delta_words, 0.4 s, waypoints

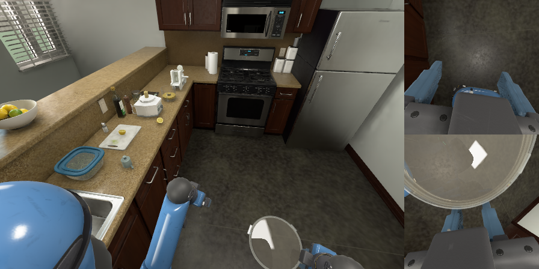R 335 659 183, 14 91 38, 48 -40 78, 33. L -22 632 387, 19 88 43, 91 0 -41, 94. Base. Head 25 38. Camera 1767, 0 62 79, 100 0 0

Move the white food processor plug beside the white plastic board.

R left 1 up 1 tipaway 0 close 32 L left 1 B529506518 E499500
